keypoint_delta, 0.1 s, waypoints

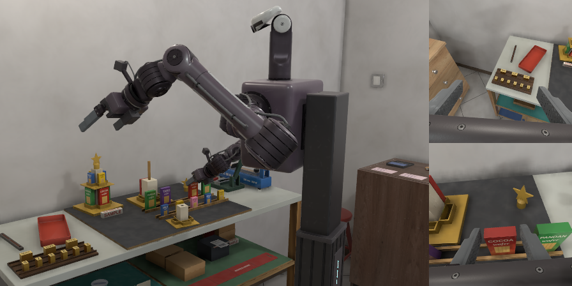R -85 559 1922, -55 56 62, 74 0 67, 57. L -290 185 1143, -71 60 36, 52 11 85, 110. Base. Camera 653, 0 19 98, 100 -1 0

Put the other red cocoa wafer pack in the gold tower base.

R499507503504501501498502495 L501500499499500500500500500 B500500500
